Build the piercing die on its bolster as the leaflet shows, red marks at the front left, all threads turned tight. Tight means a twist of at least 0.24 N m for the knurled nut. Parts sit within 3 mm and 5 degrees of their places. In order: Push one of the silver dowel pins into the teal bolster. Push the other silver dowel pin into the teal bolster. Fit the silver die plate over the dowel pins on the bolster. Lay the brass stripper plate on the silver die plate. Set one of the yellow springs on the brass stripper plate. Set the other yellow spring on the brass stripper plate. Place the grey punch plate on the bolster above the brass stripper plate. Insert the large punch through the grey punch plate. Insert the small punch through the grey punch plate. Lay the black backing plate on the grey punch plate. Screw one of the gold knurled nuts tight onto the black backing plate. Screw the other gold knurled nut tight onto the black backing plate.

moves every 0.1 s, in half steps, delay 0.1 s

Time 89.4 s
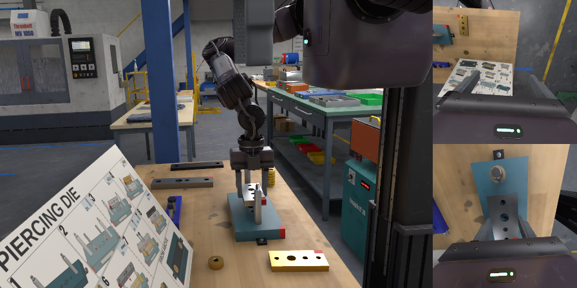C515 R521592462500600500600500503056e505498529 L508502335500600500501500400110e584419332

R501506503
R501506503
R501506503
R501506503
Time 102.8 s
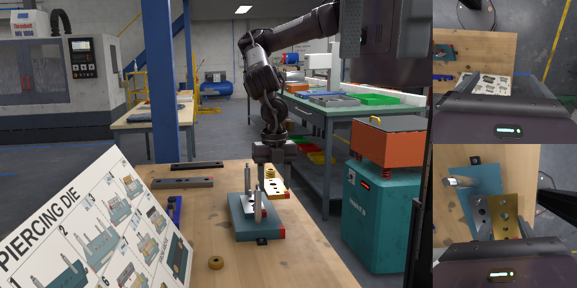C515 R536588463501600500600499504056e534492531 L538502335500600500501500400110e614420332

hold
R495494502
R487492501
R462490498
R441490499
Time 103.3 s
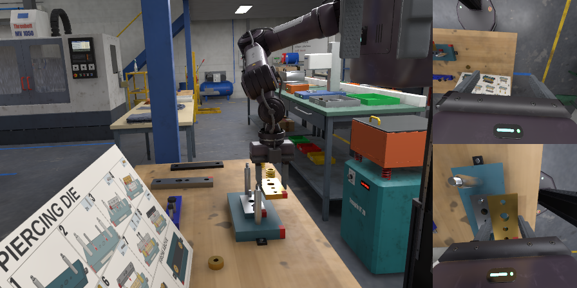C515 R534588463501600500600499505056e534492531 L538502335500600500501500400110e614420332

R439496498
R453506499
R477506500
R496500500
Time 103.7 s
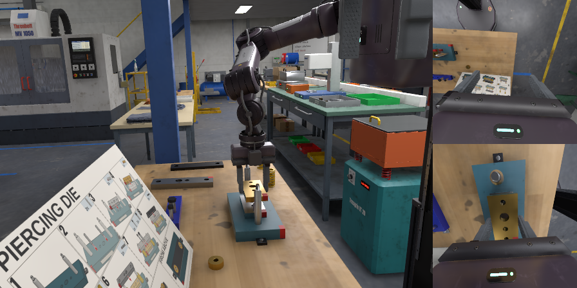C515 R522589462501600500600499504056e532491529 L538502335500600500501500400110e614420332

hold
R503496503
hold
hold
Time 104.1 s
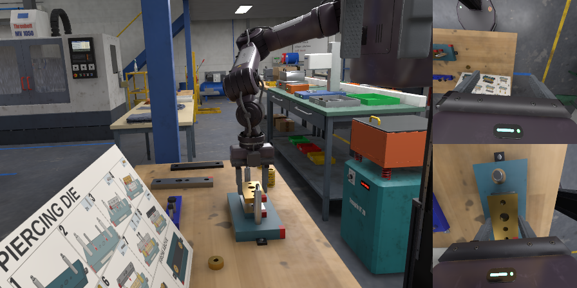C515 R522590462500600500600500504056e532491529 L538502335500600500501500400110e614420332

hold
hold
hold
hold
hold
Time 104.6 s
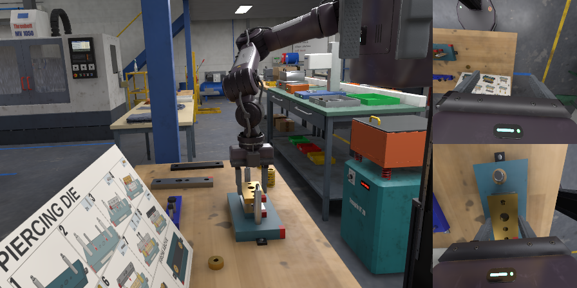C515 R521590462501600500600499504056e532491529 L538502335500600500501500400110e614420332

hold
hold
R502496501
R502498501
R504502501
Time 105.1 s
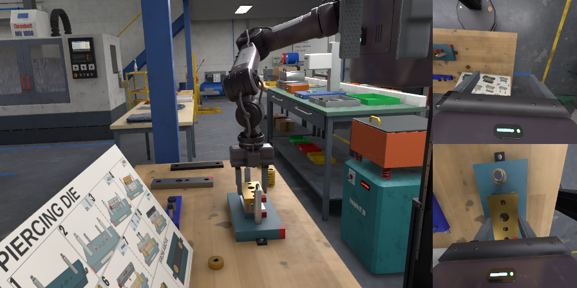C515 R521590462501600500600499504056e532491529 L538502335500600500501500400110e614420332

R504504501
R504506501
R501506503
R503506503e497498492
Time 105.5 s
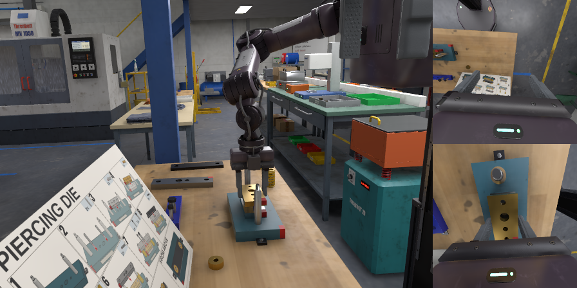C515 R521592462500600500600500504056e532492528 L538502335500600500501500400110e614420332

R503506503
R503506503
R503506503
R503506503
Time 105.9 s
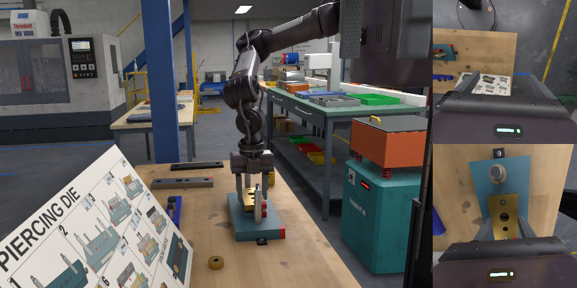C515 R521595462500600500600500504056e532493528 L538502335500600500501500400110e614420332

R501506503
R501506503
hold
hold
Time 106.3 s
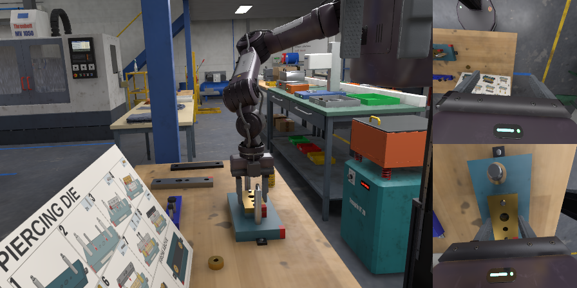C515 R521596462500600500600500504056e532494527 L538502335500600500501500400110e614420332

hold
R503504503500500500511
R504502501
hold
hold
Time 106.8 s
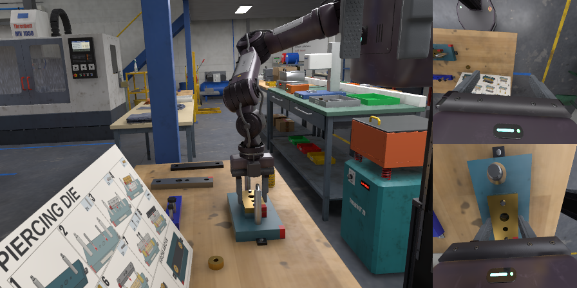C515 R521596462500600500600500504056e532494527 L538502335500600500501500400110e614420332

hold
R501498503
hold
hold
hold
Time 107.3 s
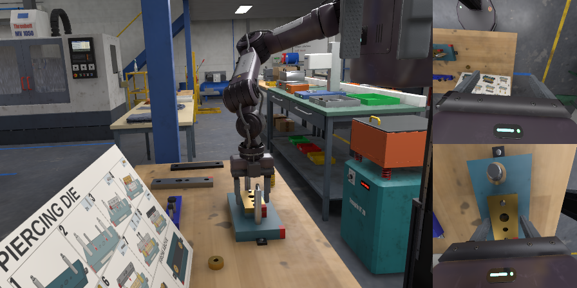C515 R522597462500600500600500504067e532494527 L538502335500600500501500400110e614420332

R502492501
R500484504
R499474519500498500500
R497468542500496500500
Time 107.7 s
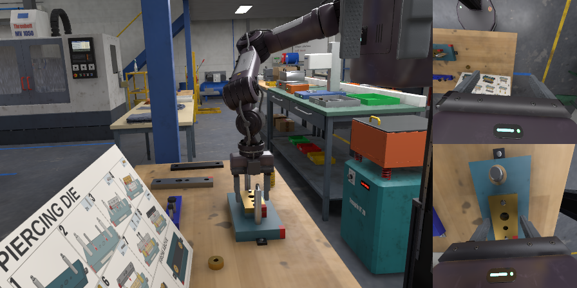C515 R521594463500600500600500505067e532493528 L538502335500600500501500400110e614420332

R494476579500492500500
R490486610500488500500
R498494623500486500500e558470584
R513498625500486500500e568470581
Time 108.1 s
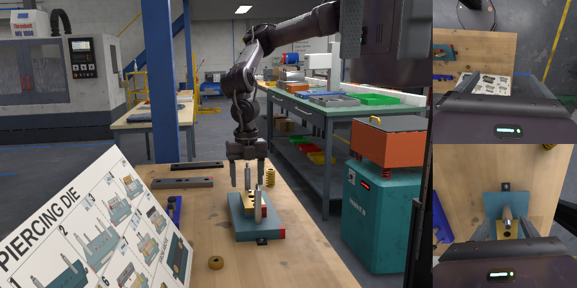C515 R519590481500600500599500512067e539488541 L538502335500600500501500400110e614420332

R537500617500486500500e579472579
R560500606500484500487
R580498594500484500500
R591498582500488500500
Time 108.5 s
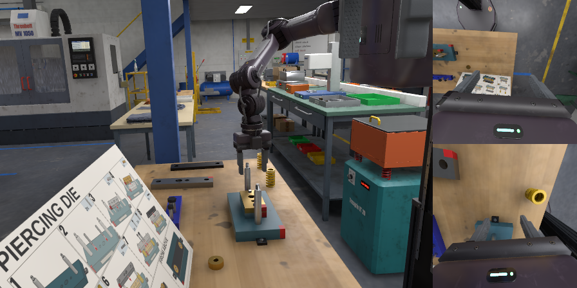C515 R529590507500600500597500523067e557481559 L538502336500600500501500400110e614420332

R579500562500490500500
R558500545
R531500525500498500500
R512500509500498500500
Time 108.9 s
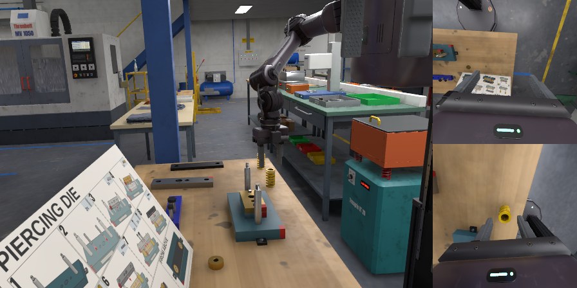C515 R543590519500600500596500529054e579478569 L538501336500600500501500400110e614420332

hold
hold
hold
hold
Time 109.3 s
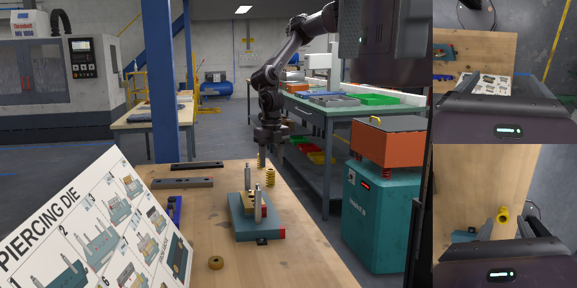C515 R545590520500600500595500530054e581478570 L538502335500600500501500400110e614419332

hold
hold
hold
R501500498
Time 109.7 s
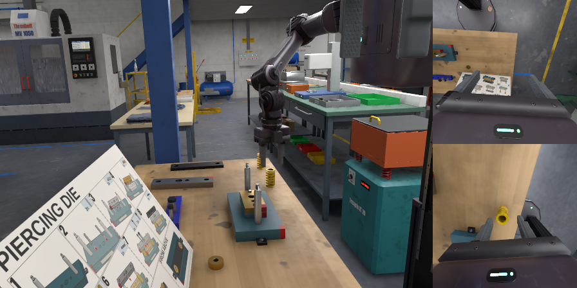C515 R545590520500600500595500530054e581478570 L538502336500600500501500400110e614420332

hold
hold
hold
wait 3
R499506497
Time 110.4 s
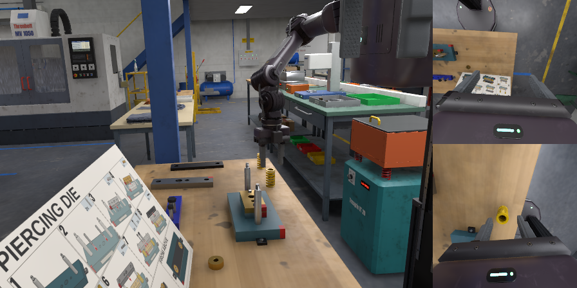C515 R545590519500600500595500530054e581478569 L538502336500600500501500400110e614420332

R498514495
R497528497
R497540497502500501460
R501532498502500501460
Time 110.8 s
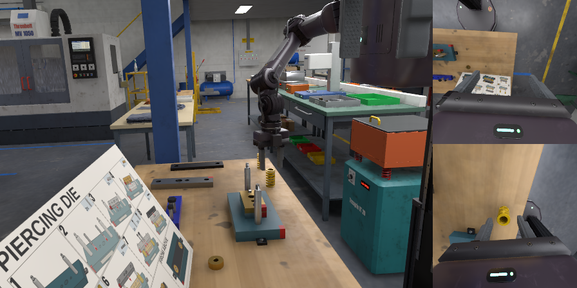C515 R544592519500600500595500530054e578479569 L538502336500600500501500400110e614420332

R501514498499500502460
R503502499
R504498501500500500500
R502498501500500500460
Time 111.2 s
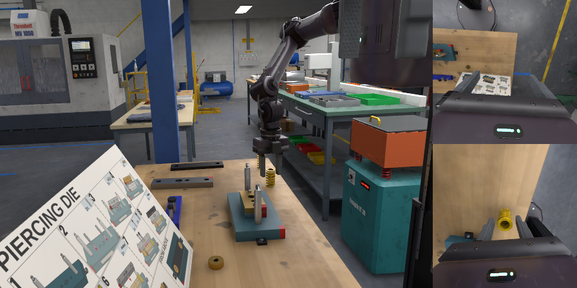C515 R543598518500600500595500530047e575481568 L538502336500600500501500400110e614420332

hold
hold
hold
hold
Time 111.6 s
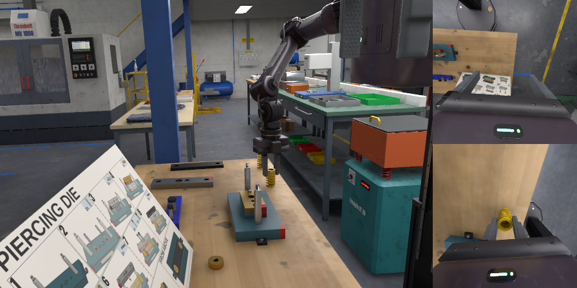C515 R544598519500600500595500530031e575481568 L538502336500600500501500400110e614420332

hold
hold
R503492499
R501480496
R493452485500496500500
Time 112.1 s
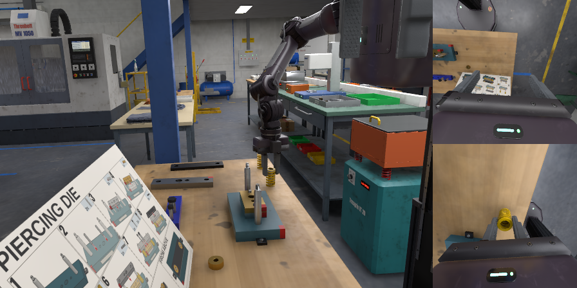C515 R543597518500600500595500530031e575481568 L538502336500600500501500400110e614420332

R482426469500490500500
R468412449500486500500e462482488
R457410432501484498500
R449412421501482498500
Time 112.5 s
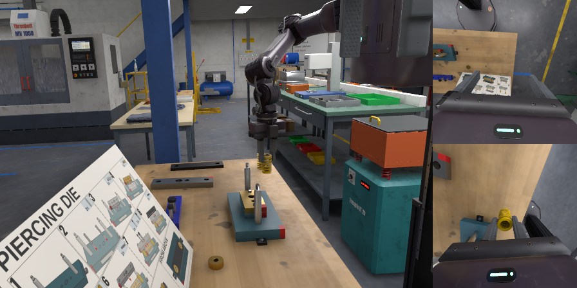C515 R538581510500600500593500538031e573478567 L538501336500600500501500400110e614419332

R447418415500482500500
R447428414500484500500e405462440 Le498502499
R450440417500486500500e406442428
R460470436500488500500e431458440
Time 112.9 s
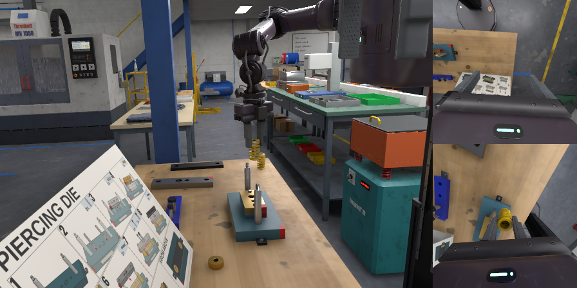C515 R527565493500600500588500548031e554472557 L538502335500600500501500400110e614420332

R475500458500492500500e457486460
R489510483
R499508497
hold
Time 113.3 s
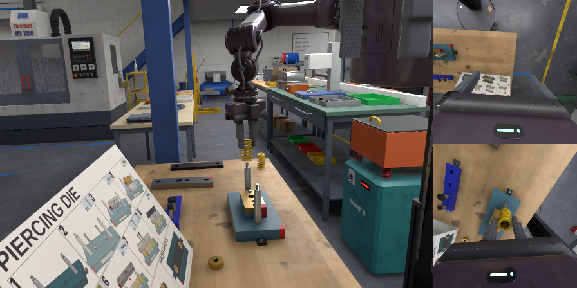C515 R520563483501600501584499554031e543467547 L538502335500600500501500400110e614420332

hold
hold
hold
hold
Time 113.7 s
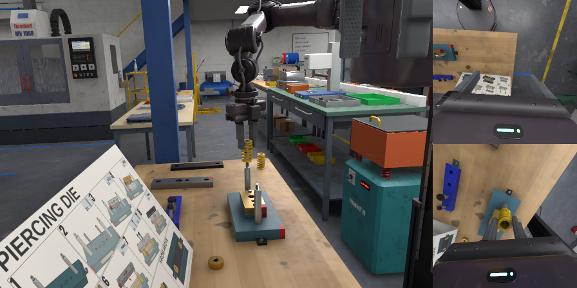C515 R521563483501600500584499554031e543467547 L538502335500600500501500400110e614420332

hold
hold
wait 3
R503498503
hold
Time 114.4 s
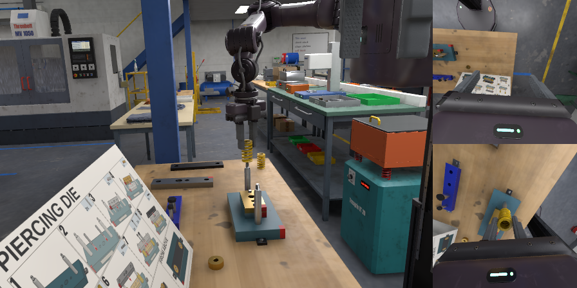C515 R521563483501600500584499554031e543467547 L538502335500600500501500400110e614420332

hold
hold
R502502501
R502506501
R504512501
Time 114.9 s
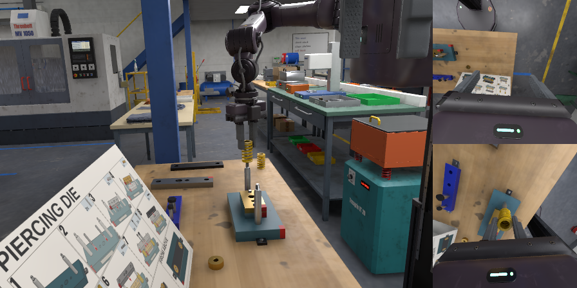C515 R521564483501600500584499553031e543467548 L538502335500600500501500400110e614420332

R504518501
R501524503
R501530503
R502542501
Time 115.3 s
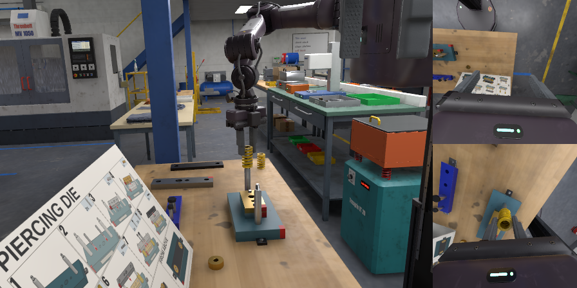C515 R521568483501600500584499554031e542470547 L538502335500600500501500400110e614420332

R504554501
R501560503
R501560503e489526485
R504558501e490524488
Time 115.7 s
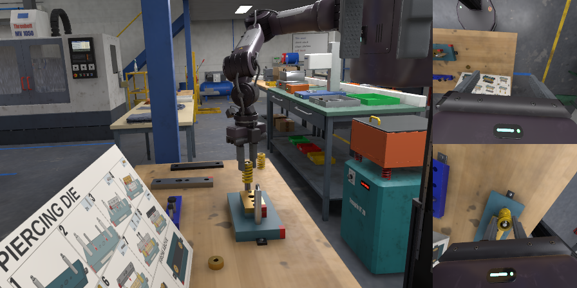C515 R521581483501600500584499554031e540475545 L538502335500600500501500400110e614420332

R504554501499500502500e491526484
R504536501
R501514503
R501504503
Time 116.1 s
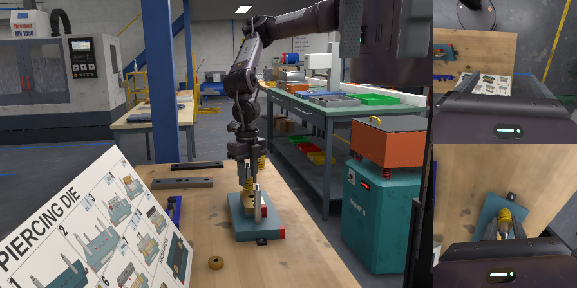C515 R521591483500600500584500554031e539480542 L538502335500600500501500400110e614420332

hold
R503502503
hold
R503502503500500500511
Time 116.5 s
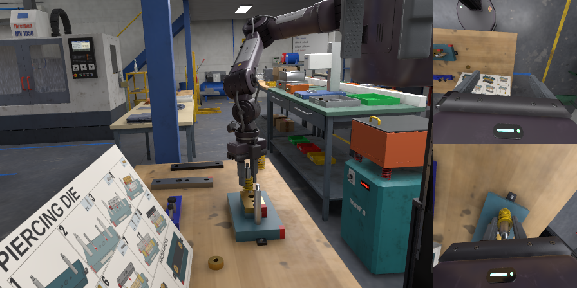C515 R521591483500600500584500554031e539480542 L538502335500600500501500400110e614420332

hold
R503500503
hold
hold
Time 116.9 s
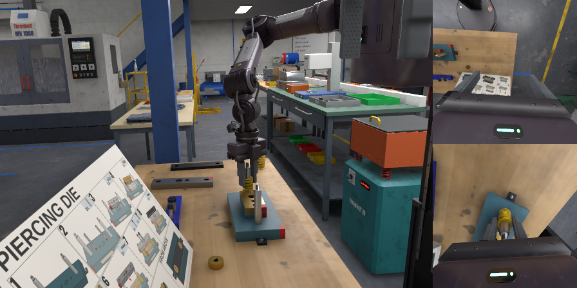C515 R521591483500600500584500554039e539480542 L538502335500600500501500400110e614420332

hold
hold
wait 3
R502492501
R502480501
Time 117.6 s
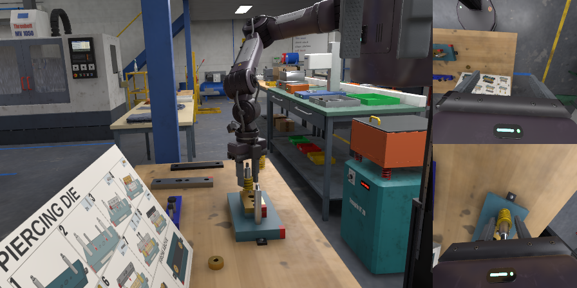C515 R521591483500600500584500554042e539481542 L538502335500600500501500400110e614420332

R502450501
R502422501500500500512
R502412505
R507418515
